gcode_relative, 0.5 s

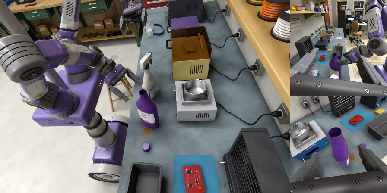R 414 -126 1111, 69 -38 -62, -48 -88 0, 94. L 426 97 1290, 3 -99 -12, -98 0 -20, 94. Camera 590 -604 1635, -17 63 -75, 98 7 -16

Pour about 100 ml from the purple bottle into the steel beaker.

T1 G91 G1 X9.6 Y-5.5 Z-21.3 A-1.6 B-2.4 C0.4 S94.0
T2 G91 G1 X0.0 Y-0.1 Z0.0
